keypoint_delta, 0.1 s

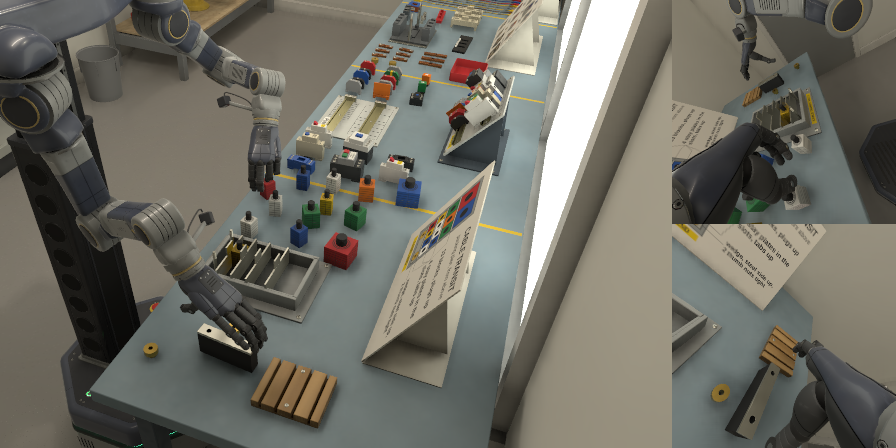R -170 862 733, -4 100 -8, 91 0 -41, 96, tips 15 -36 106, 21 130 107, 4 130 108, -12 131 105, -31 124 85. L -148 850 1187, 0 100 -2, 0 2 100, 21, tips 15 -29 125, 24 -65 126, 6 -65 125, -10 -40 66, -21 -39 59. Base. Camera 960, 3 63 77, 100 -5 0

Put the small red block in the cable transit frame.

R500500500t500501501i500500500m500500500r500500500l500501499 L506500551498500497506501506t500500500i500499501m500500499r500500500l500500500 B500500500
